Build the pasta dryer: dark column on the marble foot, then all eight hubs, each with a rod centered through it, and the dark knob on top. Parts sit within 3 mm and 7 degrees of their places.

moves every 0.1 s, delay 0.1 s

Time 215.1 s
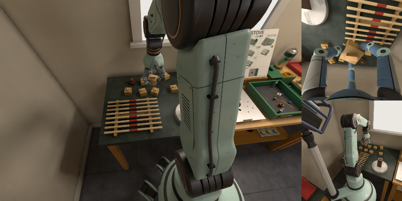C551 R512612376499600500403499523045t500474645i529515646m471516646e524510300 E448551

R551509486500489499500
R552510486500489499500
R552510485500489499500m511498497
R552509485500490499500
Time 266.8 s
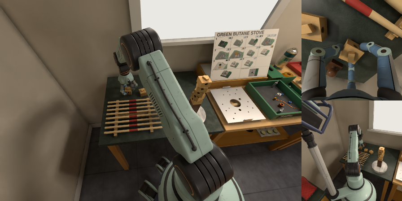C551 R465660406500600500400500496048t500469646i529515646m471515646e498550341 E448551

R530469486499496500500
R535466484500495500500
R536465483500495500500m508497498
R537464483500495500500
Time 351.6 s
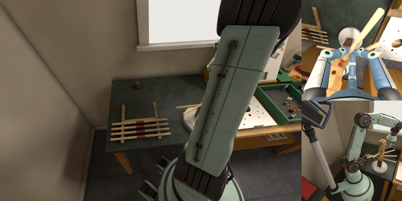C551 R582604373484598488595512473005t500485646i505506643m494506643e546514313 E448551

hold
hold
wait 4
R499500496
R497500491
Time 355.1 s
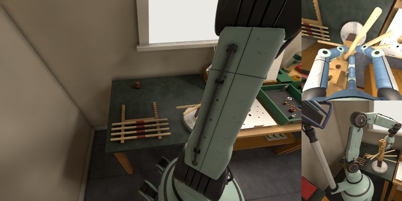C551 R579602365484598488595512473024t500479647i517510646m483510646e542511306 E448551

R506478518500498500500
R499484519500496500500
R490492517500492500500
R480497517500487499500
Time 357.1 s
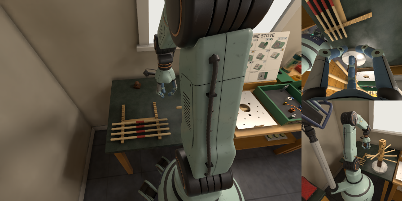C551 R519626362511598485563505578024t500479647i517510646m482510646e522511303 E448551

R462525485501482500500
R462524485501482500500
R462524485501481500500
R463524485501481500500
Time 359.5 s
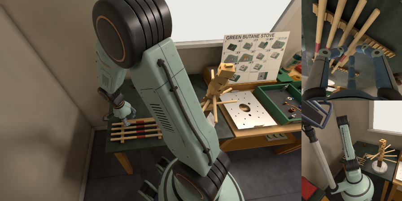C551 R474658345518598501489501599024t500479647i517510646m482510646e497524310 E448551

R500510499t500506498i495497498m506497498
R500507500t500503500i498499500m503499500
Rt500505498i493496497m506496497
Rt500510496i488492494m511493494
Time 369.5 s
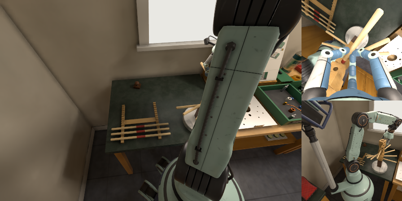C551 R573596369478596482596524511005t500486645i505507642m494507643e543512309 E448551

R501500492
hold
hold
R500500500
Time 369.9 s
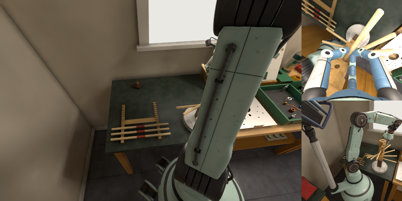C551 R573596366478596482596524511005t500486645i505507642m494507643e542511307 E448551

hold
Rt500512494i491492493m510492493
Rt500504498i497497498m503497498
Rt500499500i501500500m499501500
Rt500497500i503502500m497502500
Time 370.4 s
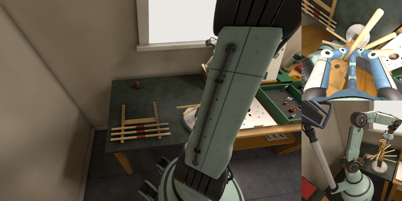C551 R573596366478596481596524511006t500485646i505507643m494507643e542511307 E448551

Rt500497500
hold
Ri503501501m497501501
Rt500499500i506501502m495501502
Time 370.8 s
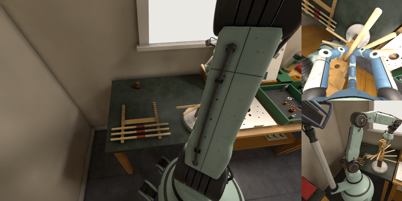C551 R573596366478596481596524511012t500482646i508509642m491509643e542511307 E448551

Rt500498501i507501503m494501503
Ri506501503m494501502
Ri505501502
Rt500499500m497501501
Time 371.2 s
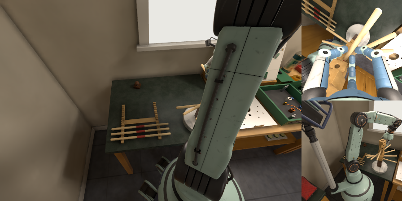C551 R573596366478596481596524511020t500481646i514509645m485510646e542511307 E448551

hold
R500499500
R502493502
R503486506
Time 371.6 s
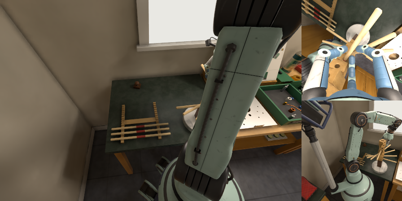C551 R573595366478596481596524511024t500480646i517510646m483510646e542511307 E448551

R502481514
R499479519500499500500
R491482518500497499500
R479485514500494499500
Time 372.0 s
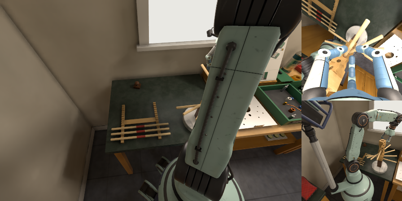C551 R572586373479596481596523513024t500480646i517510646m483510647e543513310 E448551

R464487510500490499500
R453490508501487498500
R449498504501484498500
R450508498501483498500
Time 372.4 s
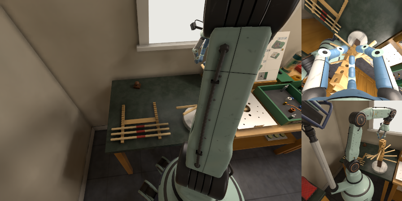C551 R557582376485597479594521529024t500480646i517510646m483510647e538512309 E448551

R455520491501482498500
R459529485501482498500
R462533482501482498500
R463535481501482498500
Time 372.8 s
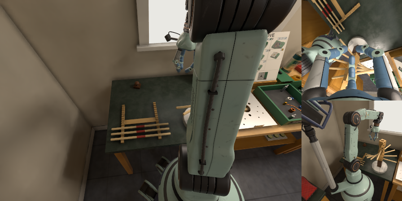C551 R538592371495597477583517553024t500480646i517510646m483510647e530510303 E448551

R463536481502482499500
R463535481502482499500
R463535480502482499500
R463535481502482499500
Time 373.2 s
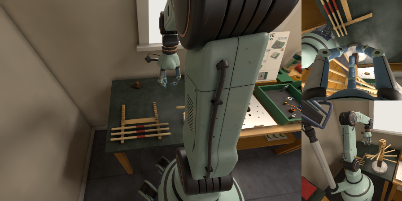C551 R522608363505598479565513575024t500480646i517510646m483510647e525509298 E448551

R463536480503482499500
R462536480503482499500
R462536480502482499500
R463536480502482500500
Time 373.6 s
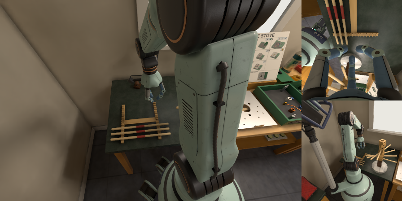C551 R506624354513598485542508590024t500480646i517510646m483510647e521510298 E448551

R464536481503482500500
R463536480503482500500
R463536480503482501500
R464536480502482501500
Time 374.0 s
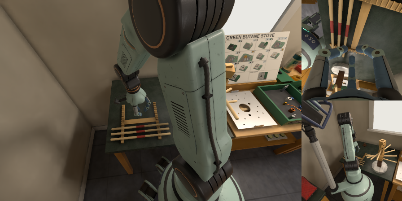C551 R490640345517598493516504599024t500480646i517510646m483510647e513513302 E448551

R467532482502484500500
R471528485502486501500
R479520490502490501500
R488512494501494501500
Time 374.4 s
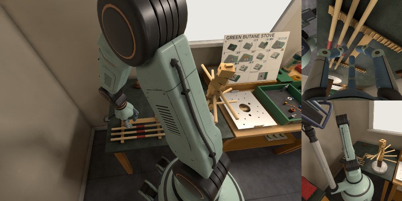C551 R477653338518598500493501600024t500480646i517510646m483510647e502519305 E448551

R494506497
hold
R500500500
hold
hold
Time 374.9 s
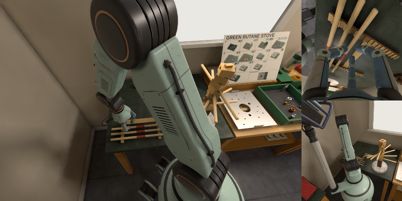C551 R474656337517598502489500599024t500480646i517510646m483510647e499521306 E448551

hold
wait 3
R500505500
R500510500
R500512500
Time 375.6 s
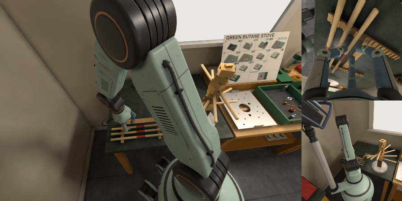C551 R474657337517598502489500599024t500480646i517510646m483510647e498521306 E448551

R500512499t500503500i497498500m503498500
R500511499t500504499i495497498m506496498
R500508500t500503500i498498500m502498500
Rt500505498i493496497m507496497
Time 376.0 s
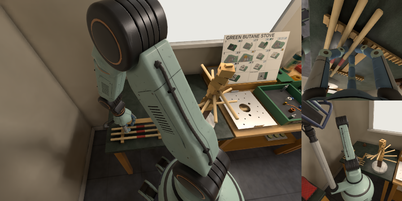C551 R475662337518598501489500599018t500482646i514508646m486508646e495524309 E448551

R500501500t500510495i487493493m513493493
Rt500515492i482489489m519489488
Rt500516492m514490490
Rt500517491i491490493m513490490
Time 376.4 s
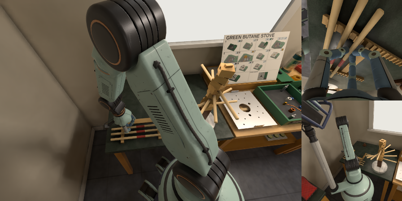C551 R474662337517598502489500599005t500485645i506506642m494506642e495524309 E448551

Ri492490494
hold
Ri492489494
hold
R500499500
R500494500i493488494
R501488500
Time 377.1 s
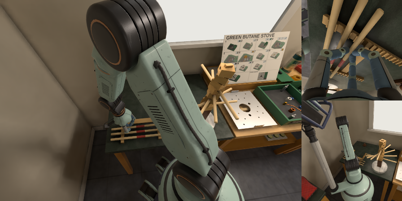C551 R475662337517598502489500599005t500485645i506506642m494506642e495524309 E448551

R501479501t500515493i488491491
R502473503
R506472510499503499500
R511474519499506499500t500515492
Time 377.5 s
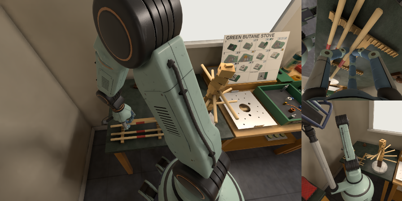C551 R475652338517598501490500599005t500485645i506506642m495506643e500520305 E448551

R516474528498509500500
R520472535498511500500
R522471537498511499500
R522471537498511499500
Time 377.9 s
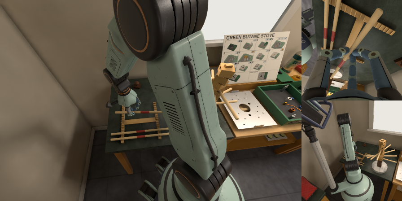C551 R483640351517598496504503600005t500485645i506506642m495506643e507516305 E448551

R522472537498511500500
R522471538498512500500
R523471538497512499500
R523472537497512499500
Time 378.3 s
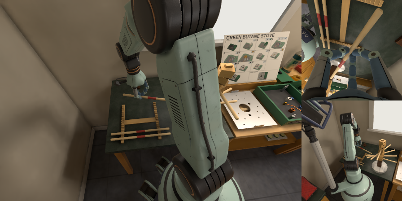C551 R492627367515598489522507597005t500485645i506506642m495506643e513516309 E448551

R524472536498512500500
R525471534498513501500
R527471533498514501500
R529471532497515500500
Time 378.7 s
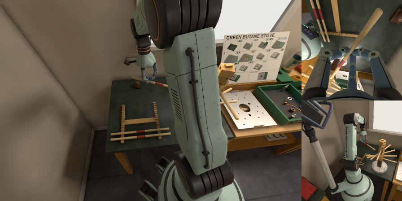C551 R503614383511598483540512591005t500485645i506506642m495506643e516518316 E448551

R531472529497516501500
R533472528497517501500
R534474524497518501500
R534475521497518502500
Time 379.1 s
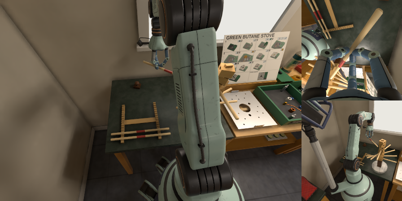C551 R518600396503597475564517575005t500485645i506506642m495506643e524523327 E448551

R533476518498517502500
R533478517498517502500
R529480515498516502500
R525483512498513502500
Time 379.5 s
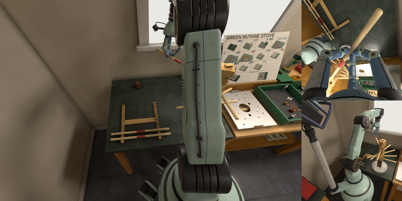C551 R530591403493596473578522558005t500485645i506506642m495506643e530527332 E448551

R518488508499509501500
R510493505499506501500
R504497503
hold
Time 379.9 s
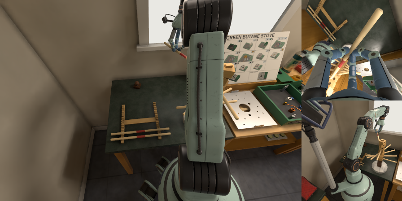C551 R537586406488595473585524548005t500485645i506506642m495506643e536530337 E448551

hold
hold
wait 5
R506502500501501500500
R512504499502501501500
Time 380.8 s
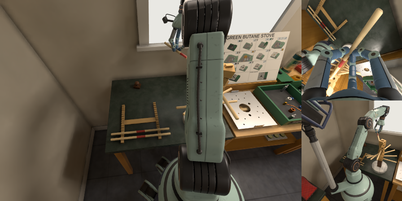C551 R538586406488596473585524547005t500485645i506506642m495506643e537530337 E448551

R514504497
R514503495502500501500
R511502494
R506500493
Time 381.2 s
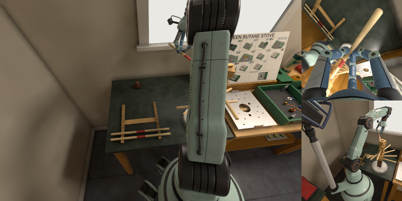C551 R543588405486596476585524547005t500485645i506506642m495506643e538528335 E448551

R503500494
R503500496
R504500495
R504499493
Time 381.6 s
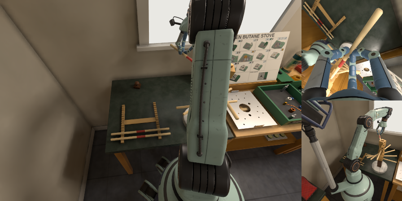C551 R545588403486596476585524548005t500485645i506506642m495506643e538526333 E448551

R504499491
R504500492
R503500495
hold
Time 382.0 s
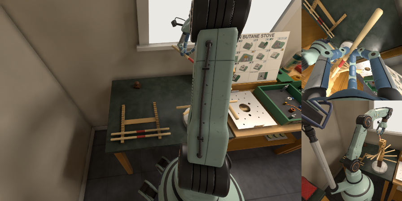C551 R547588399486596476585524547005t500485645i506506642m495506643e538524330 E448551

hold
hold
hold
R503500495
R506500489
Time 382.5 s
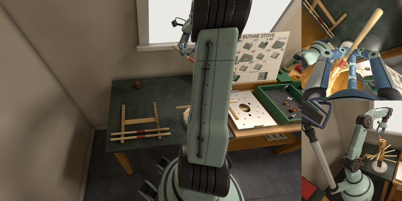C551 R547588399486596476585524548005t500485645i506506642m495506643e538524329 E448551

R510500484
R512500481
R512500479
R512500479
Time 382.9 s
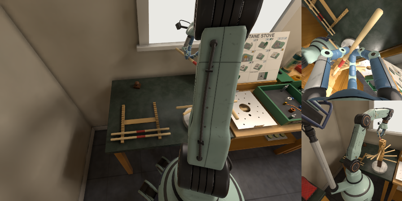C551 R551588392486596476585524548005t500485645i506506642m495506643e539520324 E448551

R512499479
R512500480
R512500480
R512500479
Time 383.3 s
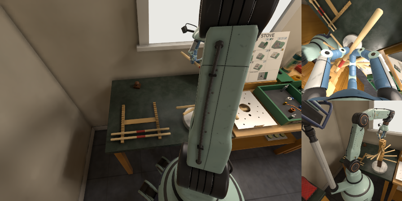C551 R557588383486596476585524548005t500485645i506506642m495506643e538516317 E448551

R512500479
R512500480
R510500484
R507500488
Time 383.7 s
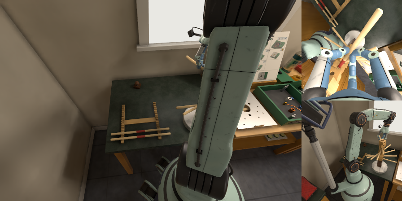C551 R562588374486596476585524548005t500485645i506506642m495506643e538513311 E448551

hold
R501500498
R500500500
hold
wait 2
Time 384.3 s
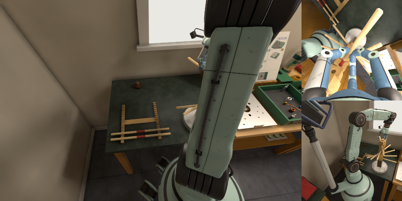C551 R563588371486596476585524548005t500485645i506506642m495506643e538512308 E448551

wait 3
R502500496
R504500492
R506500490
R506501490
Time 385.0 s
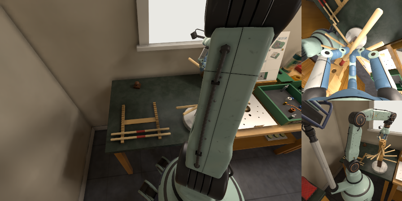C551 R564588370486596476585524548005t500485645i506506642m495506643e538511307 E448551

R505500490
R505500491
R505500492
R504500493
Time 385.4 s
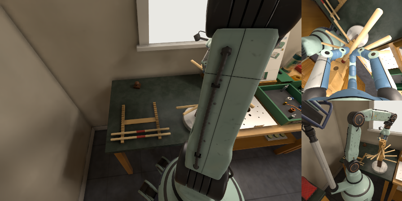C551 R566588366486596476585524548005t500485645i506506642m495506643e537510305 E448551

R502500496
hold
hold
hold
Rt500510494i494493495m507493494
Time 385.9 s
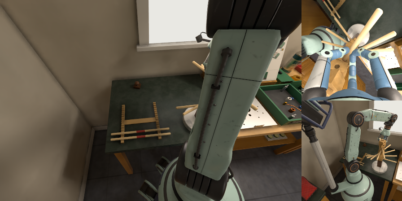C551 R568588364486596476585524547005t500485645i506506642m495506643e537510304 E448551

Rt500501499i504499501m496499501
Rt500495501i511504504m489503504
Rt500495502i512504505m488504504
Rt500495501i511504504m489504503
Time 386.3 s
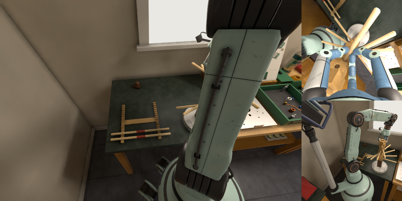C551 R568588364486596476585524548014t500482646i511508644m489508645e537510304 E448551

R500500500i505502502m495502502
Rt500499500i501501500m498501500
hold
Rt500501500
hold
R500499500
R500494503
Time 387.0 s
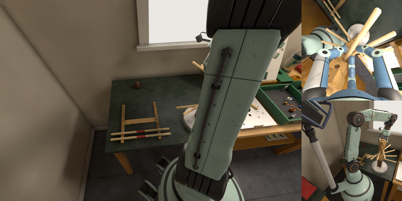C551 R568588364486596476585524547025t500479647i518511647m482510646e537510304 E448551

R500487506m501500500
R498482512
R494480516
R488484512500498500500
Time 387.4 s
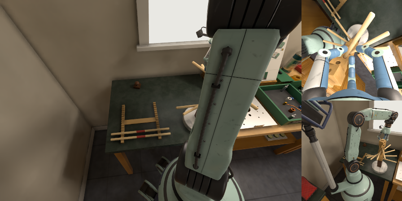C551 R567583367486596476585524548025t500480646i518511647m482511646e538510305 E448551

R482490504500496499500
R471495493501493498500
R462501484501490498500
R457509480501487498500
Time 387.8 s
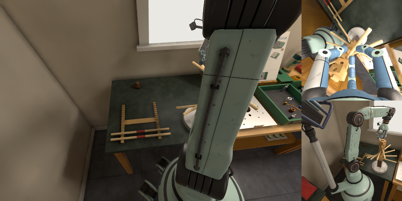C551 R557579367490596475581522555025t500480646i518511647m482510646e532509300 E448551

R457517481501486498500
R460526483502486498500
R463533484502486499500
R465535484502487499500
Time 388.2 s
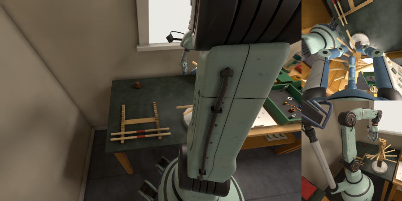C551 R541586360499597476570518569025t500480646i518511647m482510646e528507291 E448551

R465536484502487499500
R465536484502486499500
R465536484502487499500
R465536484503487499500
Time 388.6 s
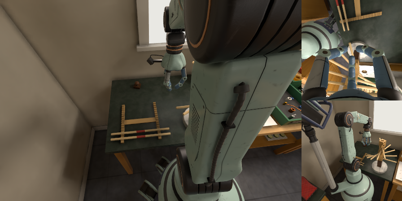C551 R526602353506598479554514583025t500480646i518511647m483510646e526507287 E448551

R465536484503487499500
R465536484502487500500
R465536484502486500500
R465536484503486500500
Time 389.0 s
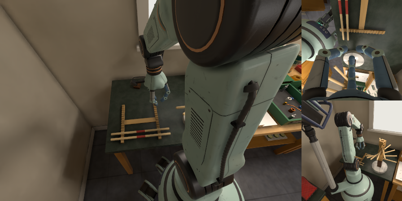C551 R511618346513598484537510592025t500480646i518511647m483510646e524507288 E448551

R465536484503487500500
R465536484503487500500
R466536484502487501500
R466537484502487501500
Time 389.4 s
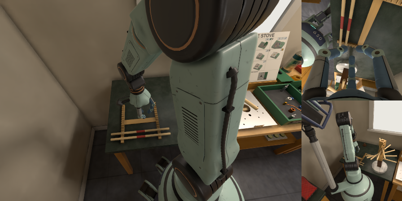C551 R495634339517598492516505598025t500480646i518511647m483510646e518510294 E448551

R465537484503487501500
R468532486503488501500
R474527489502490501500
R482520492501493501500
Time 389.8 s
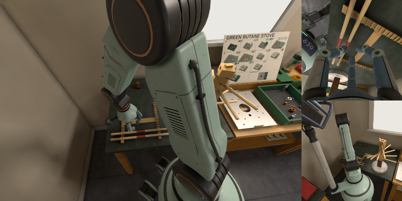C551 R481649332518598499497502600025t500480646i518511647m483510646e506515301 E448551

R489513495501496501500
R494506497500498501500
R498501499500499500500
hold
